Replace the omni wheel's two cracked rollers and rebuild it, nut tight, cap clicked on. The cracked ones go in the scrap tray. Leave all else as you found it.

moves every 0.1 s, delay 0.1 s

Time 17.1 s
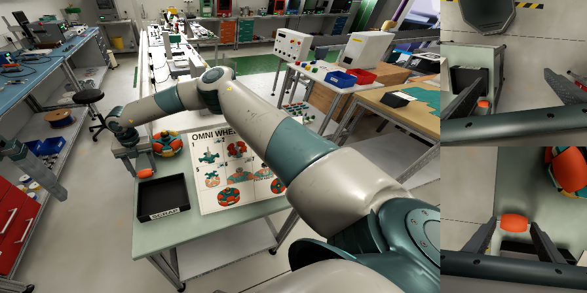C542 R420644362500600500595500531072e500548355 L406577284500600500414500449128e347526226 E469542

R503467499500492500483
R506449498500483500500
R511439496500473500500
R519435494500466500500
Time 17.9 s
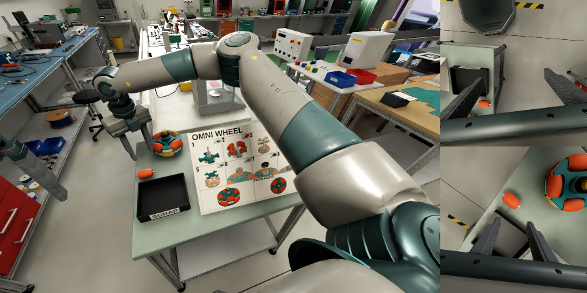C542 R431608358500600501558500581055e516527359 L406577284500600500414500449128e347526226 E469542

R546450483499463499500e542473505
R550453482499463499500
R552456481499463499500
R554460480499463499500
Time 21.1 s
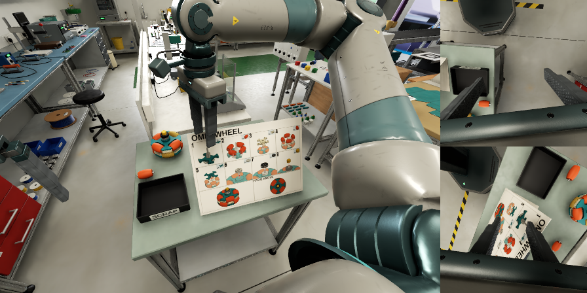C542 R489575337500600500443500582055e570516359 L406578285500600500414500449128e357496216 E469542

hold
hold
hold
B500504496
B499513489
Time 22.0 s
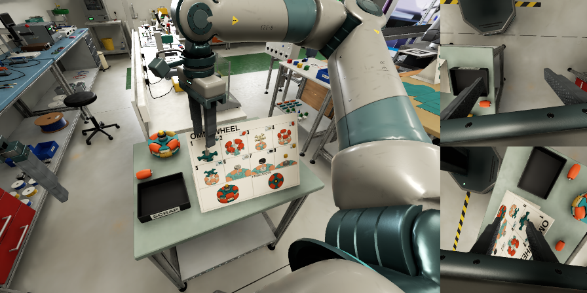C543 R488575337500600500443500582055e569516355 L405577284500600500414500449128e354496215 E469542

B498561449
B499565444
B500567442
B499568442
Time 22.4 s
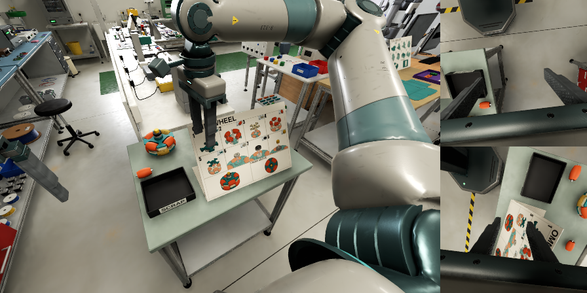C542 R489575338500600500443500582055e570516359 L406577285500600500414500449128e357496216 E469542

B499566444
B499563447
B499557451
B499549457
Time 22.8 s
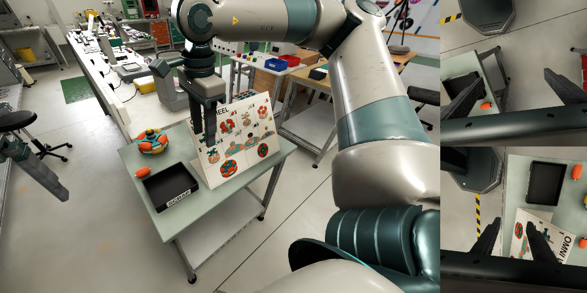C542 R489575338500600500443500582055e571516359 L406578285500600500414500449128e358496217 E469542

B499540466
B499530475
B499518484
B499507493
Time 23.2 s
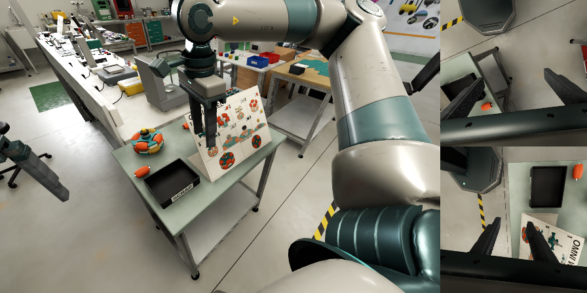C542 R489575338500600500443500582055e572516359 L406578285500600500414500449128e358496217 E469542

B500504496
B502507493
B504513487
B505519482
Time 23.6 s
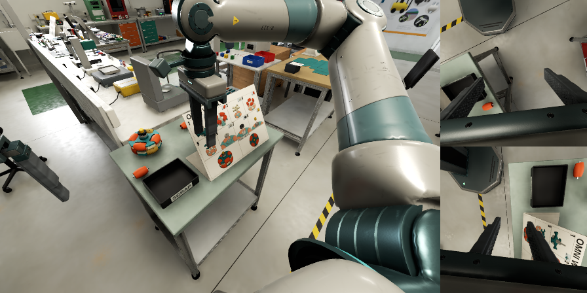C542 R489575337500600500443500582055e570516358 L406577285500600500414500449128e356496216 E469542

B507524477
B509529472
B510534467
B512538462
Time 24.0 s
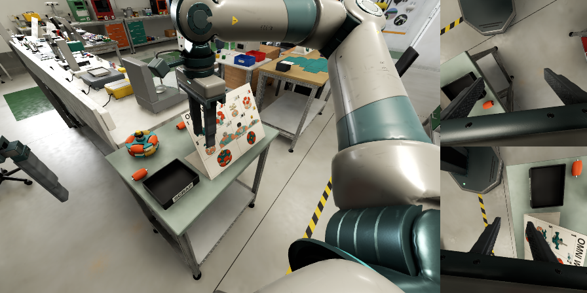C542 R489575338500600500443500582055e570516357 L406578285500600500414500449128e355496217 E469542

B513542458
B515547454
B516551449
B518555445
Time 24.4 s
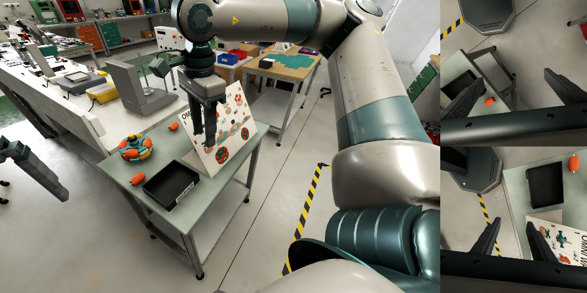C542 R489575338500600500443500582055e570516357 L406577285500600500414500449128e354496218 E469542

B519558442
B520561440
B521563437
B522566434
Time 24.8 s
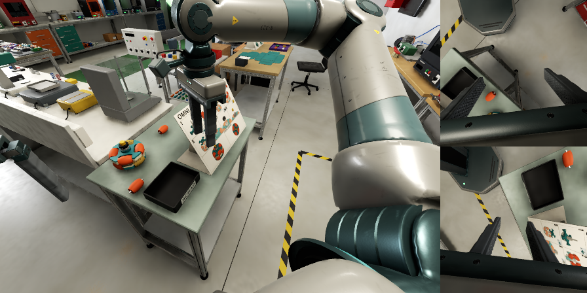C542 R489575338500600500443500582055e570516359 L406578285500600500414500449128e357496216 E469542

B522568431
B523570430
B524571429
B525572428
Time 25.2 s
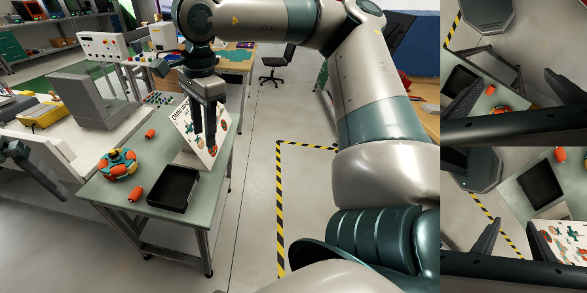C542 R489575338500600500443500582055e570516359 L406578285500600500414500449128e357496216 E469542

B525572427
B525573427
B525573427
B524572428
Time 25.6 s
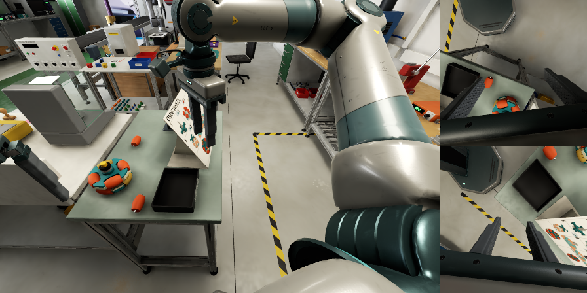C542 R489575338500600500443500582055e570516356 L406578285500600500414500449128e354496219 E469542

B524571429
B523570430
B523568432
B522565434
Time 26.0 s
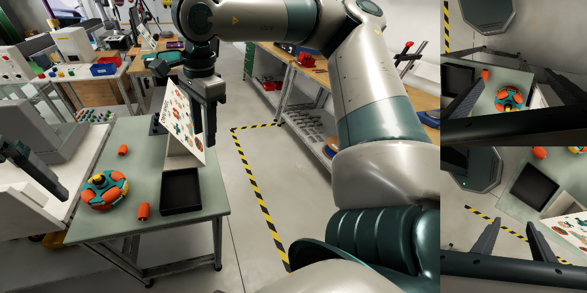C542 R489575338500600500443500582055e571516356 L406578285500600500414500449128e354496219 E469542

B521563436
B520561439
B519558442
B518554446
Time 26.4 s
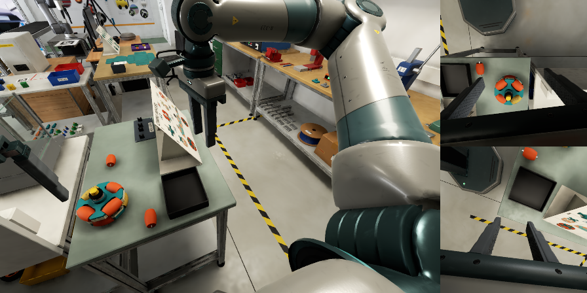C542 R489575338500600500443500582055e571516359 L406578285500600500414500449128e358496216 E469542

B516551450
B514547454
B513543457
B512538462
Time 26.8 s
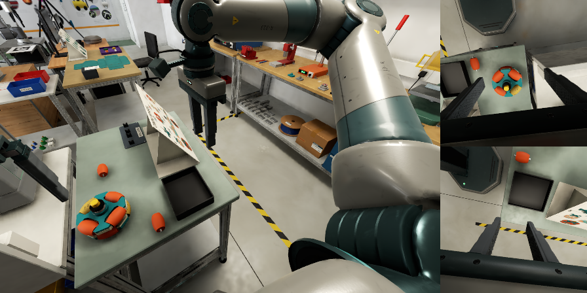C542 R489575338500600500443500582055e571516359 L406578285500600500414500449128e358496216 E469542

B510533467
B508528472
B507524476
B505519482
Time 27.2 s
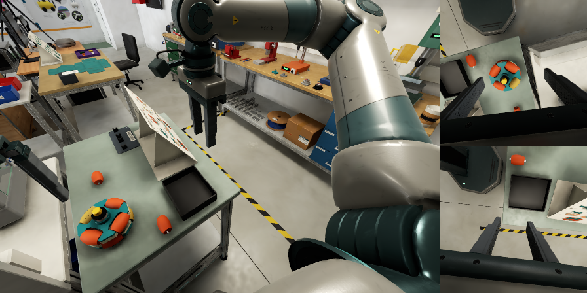C542 R489575337500600500443500582055e571516358 L406578285500600500414500449128e357496217 E469542

B504513487
B502507492
hold
hold
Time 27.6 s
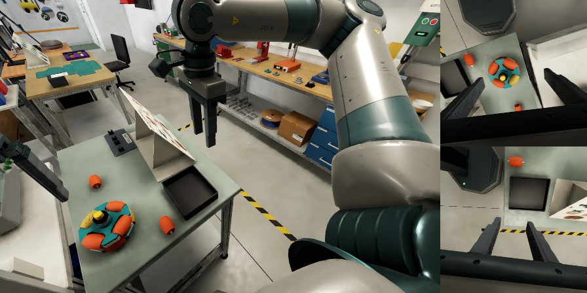C542 R489575337500600500443500582055e571516359 L406578285500600500414500449128e358496216 E469542

hold
hold
hold
hold
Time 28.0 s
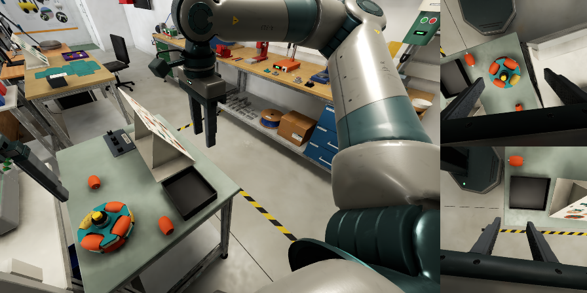C542 R489575337500600500443500582055e570516359 L406577285500600500414500449128e357496216 E469542

E512504
E538513
E572525
E601535
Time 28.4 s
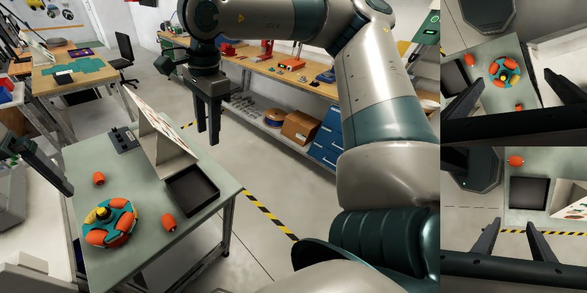C544 R498574338500600500450500586055e581515353 L411577292500600500410500456128e357495228 E474544

E616540
E612539
E590532
E556520
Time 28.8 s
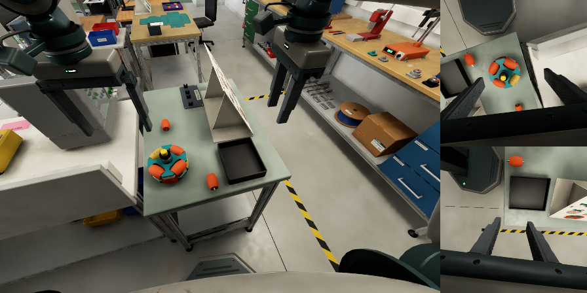C553 R548571330500600500493500600055e629512306 L450573327500600500400500500128e373491294 E500553

hold
hold
hold
hold
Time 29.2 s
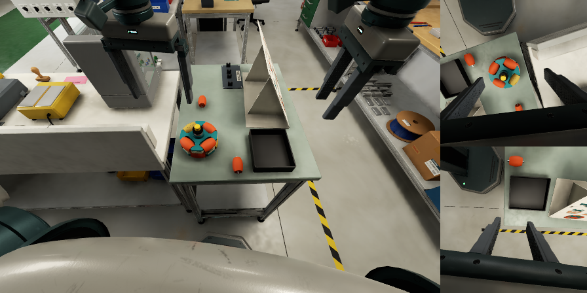C556 R562570323500600500508500600055e638511288 L464572334500600500401500514128e383490312 E508556

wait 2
R487509502501500506500 L509504507500508500460
R473520505501499512500 L517510515500516500460
R459532509501499519500 L525525522500525500460
R452537513501499522500 L528538525500530500460e529522535
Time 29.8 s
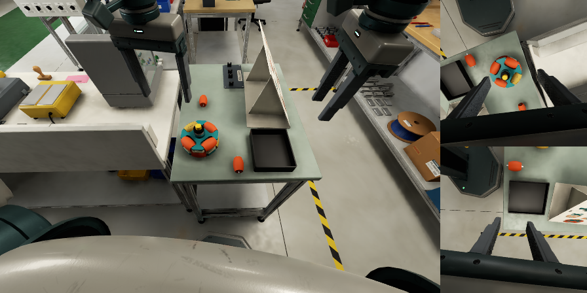C556 R558572324494600501507500600055e639513289 L467574337500600500403500522087e386492315 E508556

R448540513502499524500 L526549523500532500466e529528536
R446539513502499525500 L523554520501533500500e526531533
R446538512502499526500 L517556514501533499500e521536530
R447537514502500526500 L512556510501531499500e516536525
